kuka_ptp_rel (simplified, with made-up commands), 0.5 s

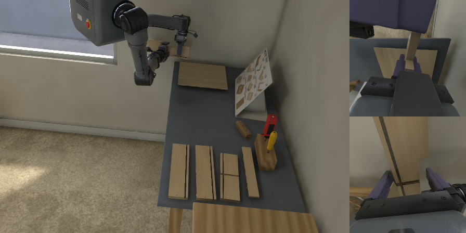R joints 11 -2 -46 75 8 -9 97, 546 152 137, 78 58 -25, 20 15 97, 94. L joints 53 -17 -3 30 50 -95 91, 604 80 137, -20 -15 -97, 79 56 -25, 19. Torso joints 541. Base. Camera -750 -1489 1192, 52 60 -61, 79 -61 8

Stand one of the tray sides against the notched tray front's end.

R: PTP_REL {A1 -7.36, A2 6.95, A3 0.33, A4 13.29, A5 0.10, A6 -3.07, A7 -0.96}
L: PTP_REL {A1 -0.47, A2 0.37, A3 -0.87, A4 1.00, A5 1.15, A6 -0.95, A7 -1.07}
L: GRIP(0.0)
